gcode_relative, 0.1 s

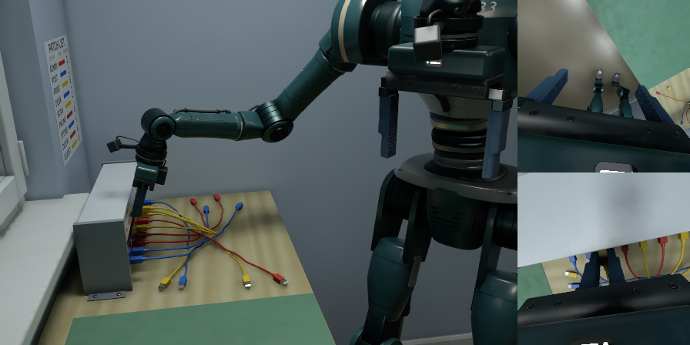R 445 -560 138, 25 -21 -95, -64 -77 0, 14. L 522 182 427, 0 0 -100, 0 -100 0, 110. Base. Camera 1074 430 615, -68 -65 -33, -68 73 -4

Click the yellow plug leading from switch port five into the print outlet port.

T1 G91 G1 X0.0 Y0.0 Z0.0 A0.0 B0.0 C0.0 S0.0
